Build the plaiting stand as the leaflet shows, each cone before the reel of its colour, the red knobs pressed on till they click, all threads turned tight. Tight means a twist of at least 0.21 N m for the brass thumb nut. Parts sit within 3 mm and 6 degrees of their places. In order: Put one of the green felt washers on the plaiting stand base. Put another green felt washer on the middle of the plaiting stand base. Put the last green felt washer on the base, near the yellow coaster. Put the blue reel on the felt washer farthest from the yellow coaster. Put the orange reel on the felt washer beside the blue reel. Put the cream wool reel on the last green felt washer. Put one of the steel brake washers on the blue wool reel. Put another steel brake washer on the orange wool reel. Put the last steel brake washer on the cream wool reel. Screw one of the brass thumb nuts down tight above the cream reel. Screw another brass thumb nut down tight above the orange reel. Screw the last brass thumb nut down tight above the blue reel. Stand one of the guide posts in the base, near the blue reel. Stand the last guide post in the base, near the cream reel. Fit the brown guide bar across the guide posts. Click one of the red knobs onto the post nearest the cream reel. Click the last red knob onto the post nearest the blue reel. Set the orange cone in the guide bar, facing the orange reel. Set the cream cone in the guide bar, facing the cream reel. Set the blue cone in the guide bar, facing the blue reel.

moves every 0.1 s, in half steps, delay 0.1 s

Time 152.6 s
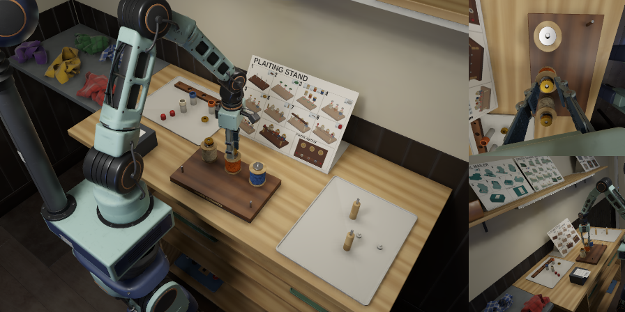C544 R500742505500600500480500402037e454607468

R500500500500384500500
R500500500500386500500
R500500500501384502500
R500500500501386502500
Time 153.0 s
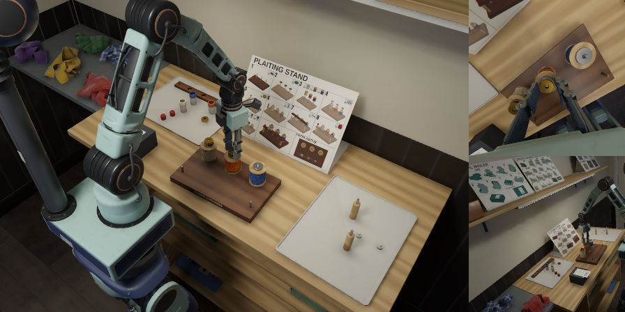C544 R500742505500600500572500430037e461606462

R500500500500386500500
R500500500500384500500
R500500500500384500500
R500500500502382499500
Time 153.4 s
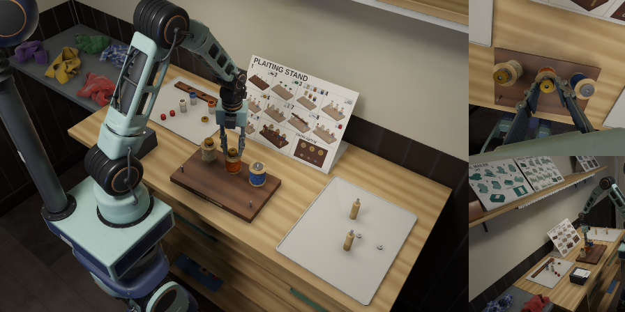C544 R500742505500600500600500510037e466606458

R500500500500386500500
R500500500500384500500
R500500500500382500500
R500500500500384500500
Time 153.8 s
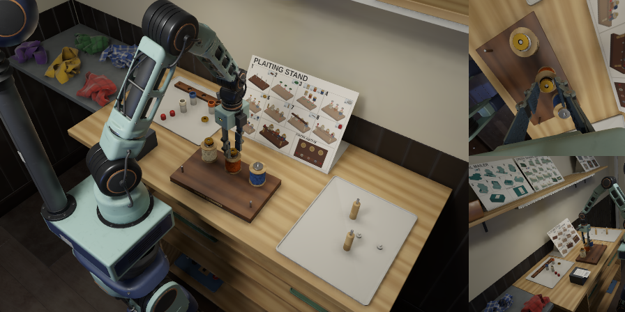C544 R500742505500600500565500576037e470607454

R500500500501384502500
R500500500501386502500
R500500500500384500500
R500500500500384500500
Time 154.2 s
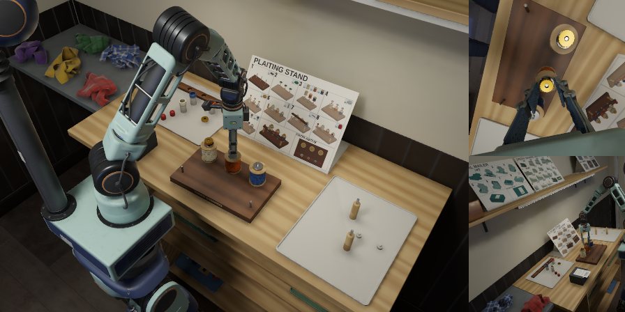C544 R500742505500600500484500599037e476609449

R500500500500392500487
R501500502502434499500
R500500500
hold
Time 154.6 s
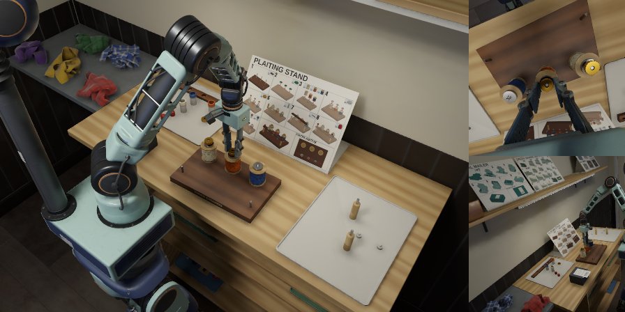C544 R500742505500600500422500562028e481611445

R500500500500508500500
R500502500500548500495
R500502500501592502500
R500502500498614501500
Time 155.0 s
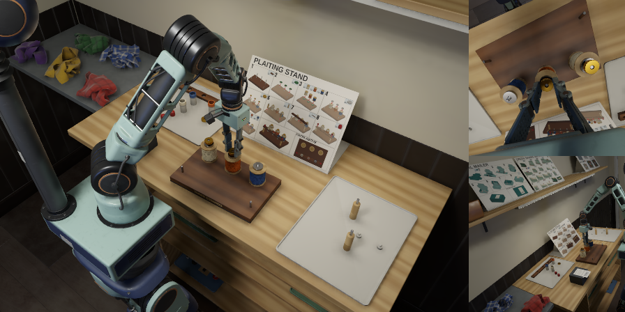C544 R500742505500600501439500579028e479610447

R500502500498616501500
R498502501500616500500
R498502501500616500500
R498500501500614500500
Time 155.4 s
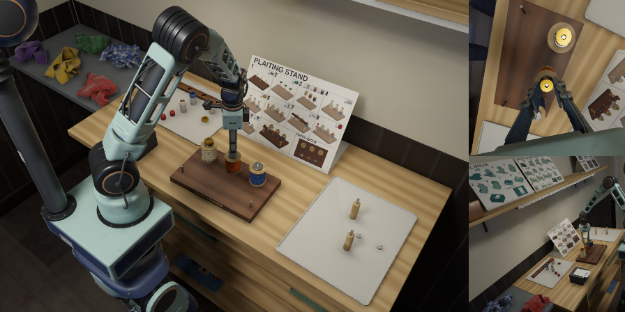C544 R500742505500600500512500599028e474608451

R498500501498614501500
R499500503498616501500
R499500503500614500500
R499500503500616500500
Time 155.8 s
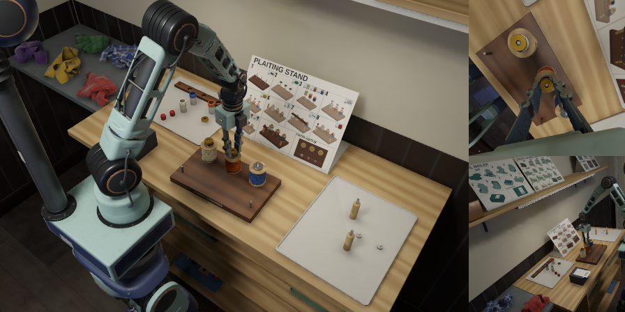C544 R500742505500600500583500556028e468607456

R499500503500618500500
R501500502500618500500
R502500504500616500500
R502500504500616500500
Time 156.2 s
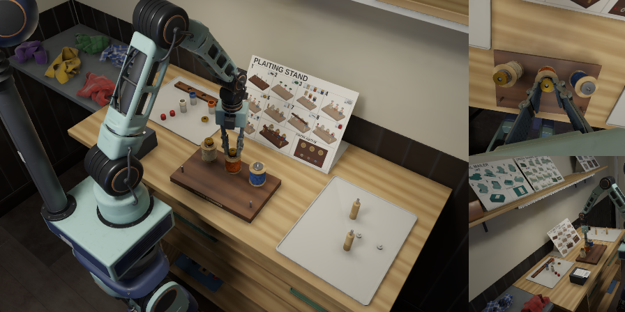C544 R500742505500600500592500462028e462606461

R502500504500616500500
R503500501500614500500
R503500501500616500500
R503500501500616500500
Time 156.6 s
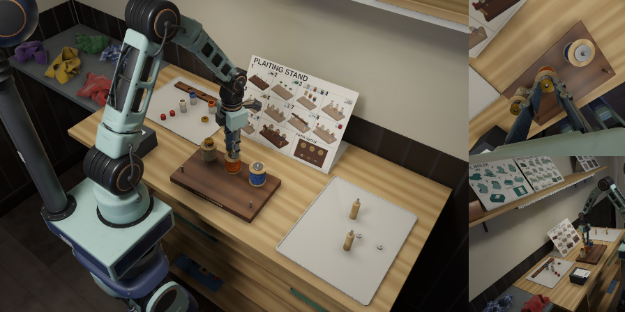C544 R499742505500600500540500409028e458606465

R503500501499618498500
R502502499499618498500
R504502498498616501500
R504500498498618501500
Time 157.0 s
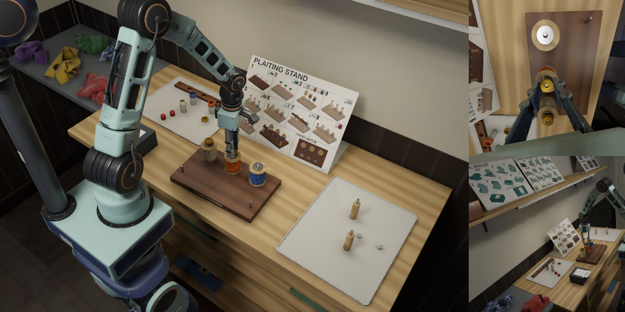C544 R499742505500600501456501410028e453607470

R503500497499614498500
R501500497499614498500
R501500497497616499500
R501500497498614501500
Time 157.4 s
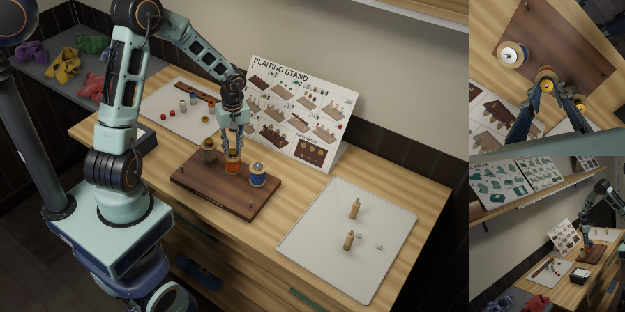C544 R500743505500600501401500488028e446609476

R501500497498614501500
R500500496498616501500
R498500496498606501500
R499500498497566499500
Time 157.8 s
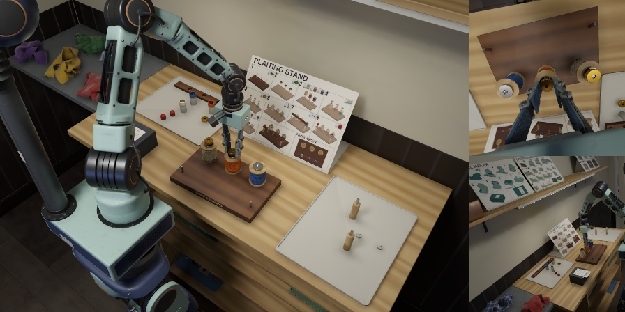C544 R500743505500600501420499560028e441612481

R499500498498524501500
hold
R499500498500500500500
hold
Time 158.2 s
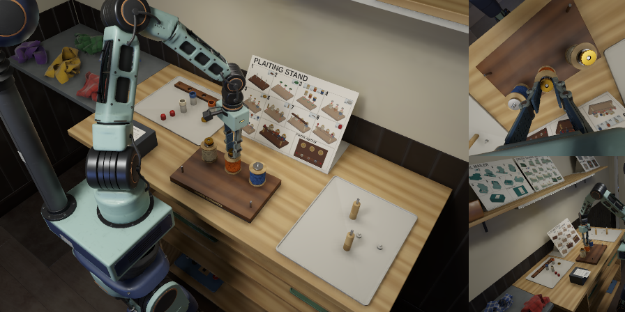C544 R500743505500600500441500581028e439613484

hold
R499500498500500500510
hold
R499500498
